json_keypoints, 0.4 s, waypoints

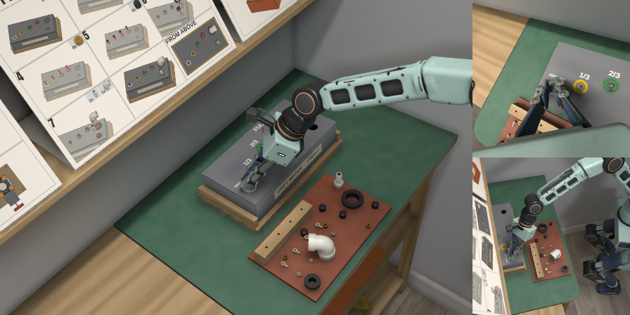R 612 337 920, 29 44 -85, 84 -55 0, 12. Base. Camera -160 704 1871, 64 -28 -71, -49 -87 -10
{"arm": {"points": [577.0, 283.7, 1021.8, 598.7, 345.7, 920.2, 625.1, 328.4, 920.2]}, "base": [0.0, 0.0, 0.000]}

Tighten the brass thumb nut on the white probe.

{"arm": {"points": [555.1, 311.2, 1022.2, 608.9, 345.6, 920.1, 616.9, 327.2, 920.1]}, "base": [-0.1, 0.0, 0.000]}
